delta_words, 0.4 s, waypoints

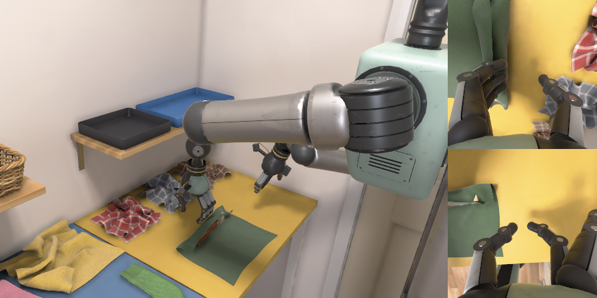R 179 645 1148, -29 94 19, 55 0 84, 16, tips 0 -18 145, 23 103 129, 0 16 146, -23 103 129. L -44 690 1037, -2 100 1, -89 -2 46, 56, tips 0 38 145, 23 -36 147, 0 -36 147, -23 -36 147. Base. Camera 1549, 3 41 91, 100 -8 0

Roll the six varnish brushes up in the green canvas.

R right 0 open 1t500499500i500501500m500500500r500500500 L right 8 down 11 near 4 tipnear 1 tipright 2 close 1t500500500i500500500m500500500r500500500 B500500500
